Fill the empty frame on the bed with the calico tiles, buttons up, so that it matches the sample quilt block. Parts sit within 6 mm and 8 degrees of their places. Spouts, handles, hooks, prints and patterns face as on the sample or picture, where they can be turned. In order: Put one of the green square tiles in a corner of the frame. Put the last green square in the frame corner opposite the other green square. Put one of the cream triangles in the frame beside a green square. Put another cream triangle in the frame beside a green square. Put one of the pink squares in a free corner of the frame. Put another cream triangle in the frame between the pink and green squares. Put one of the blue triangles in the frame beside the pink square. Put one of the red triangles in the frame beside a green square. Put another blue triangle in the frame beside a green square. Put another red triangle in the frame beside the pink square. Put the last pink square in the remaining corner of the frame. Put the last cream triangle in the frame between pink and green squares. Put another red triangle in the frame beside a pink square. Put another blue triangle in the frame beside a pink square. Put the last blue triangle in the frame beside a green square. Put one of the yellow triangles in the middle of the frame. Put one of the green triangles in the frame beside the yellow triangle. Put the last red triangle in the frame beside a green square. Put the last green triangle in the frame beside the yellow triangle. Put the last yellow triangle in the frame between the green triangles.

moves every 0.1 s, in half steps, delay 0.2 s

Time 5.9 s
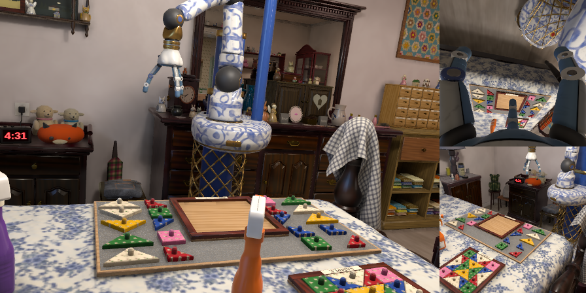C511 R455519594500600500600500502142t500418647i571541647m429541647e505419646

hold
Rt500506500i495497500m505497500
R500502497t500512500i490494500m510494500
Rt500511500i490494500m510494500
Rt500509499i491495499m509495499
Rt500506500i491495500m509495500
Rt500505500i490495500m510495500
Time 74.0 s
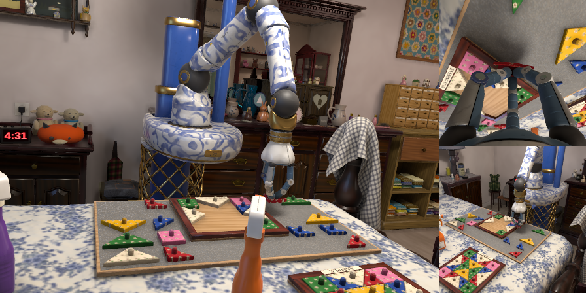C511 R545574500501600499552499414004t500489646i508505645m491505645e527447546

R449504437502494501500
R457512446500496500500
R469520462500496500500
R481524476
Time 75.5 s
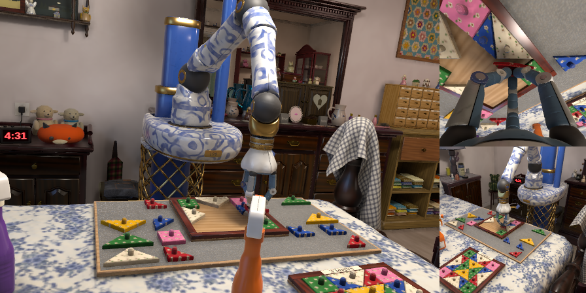C511 R531578482501600500557500418004t500489646i508505645m491505645e519452533

R499510502500484500500
R499510502500490500500
R500510500
R501512498
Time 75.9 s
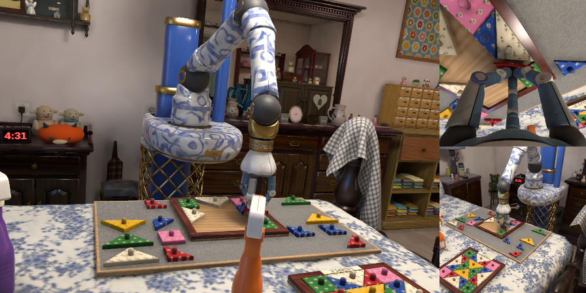C511 R531579482501600500563500423004t500489646i508505645m491505645e518453532

R503510500
R506506499
R506504499
R504502498
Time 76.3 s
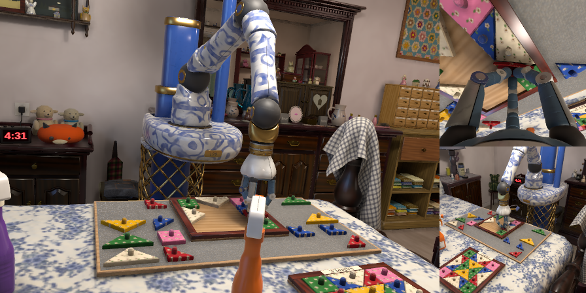C511 R531582482501600500564500423004t500489646i508505645m491505645e519454530

R504500498
R503500500
hold
hold
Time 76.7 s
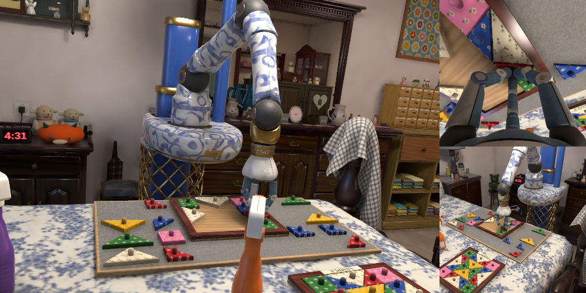C511 R532582482501600500564500423004t500489646i508505645m491505645e519455530

Ri497498499m503498499
Rt500501499i499499499m501499499
Rt500499500i501500500m499500500
Ri501501500m499501500
Rt500498500i502501500m498501500
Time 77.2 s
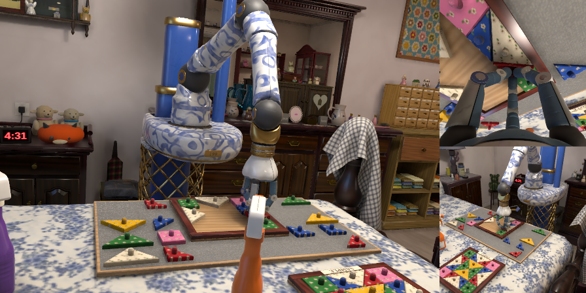C511 R532582482501600500564500423005t500489646i509505645m491505645e520455530

Rt500497500i502502500m498501500
Rt500495500i505503500m495503500
Rt500489501i510506501m490506501
Rt500489501i510506501m490506501
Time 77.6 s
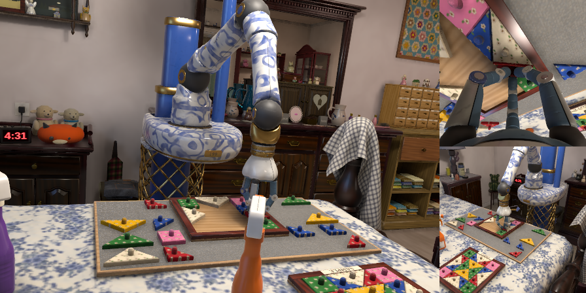C511 R532582482501600500564500423009t500487646i511506645m489506645e520455530

Ri508505501m492505501
hold
hold
R500498500
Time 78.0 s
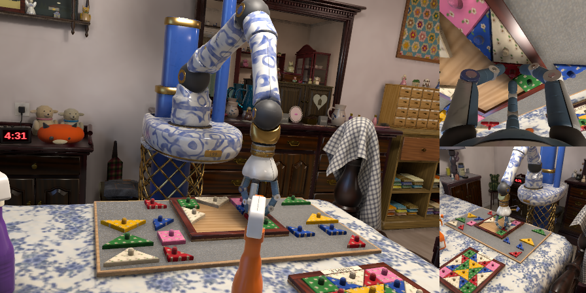C511 R532582482501600500564500423032t500475647i520512646m480512646e520455530

R500488500e505494509
R500476500
R504466498
R509462495
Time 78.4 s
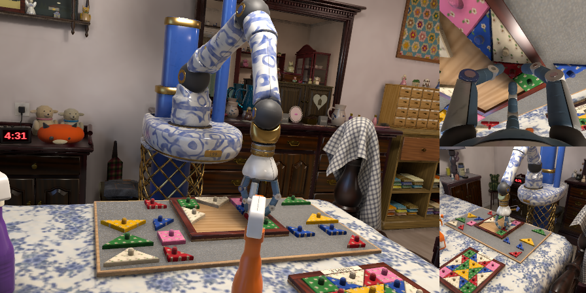C511 R532581482501600500564500423036t500474647i522513646m478513646e520455531

R529472487
R551484480500502500500
R575494469500504500500
R592498462500506500500
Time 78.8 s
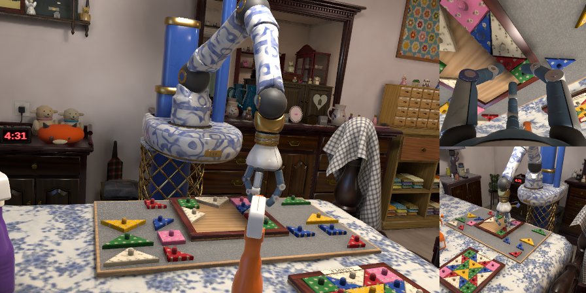C511 R535574481501600500564500423036t500474647i522513646m478513646e520452534

R585504464
R572508469498504499500
R552514478
R536518485
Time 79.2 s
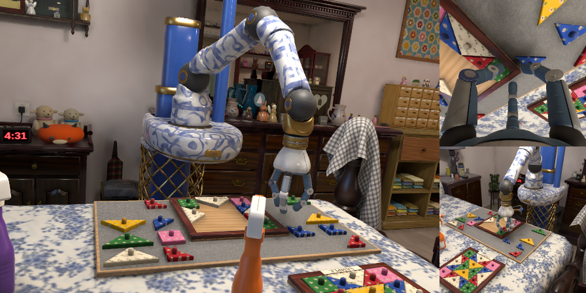C511 R552574474500600501561501421036t500474647i522513646m478513646e528461533

R516516493
R504510498
R500504500
hold
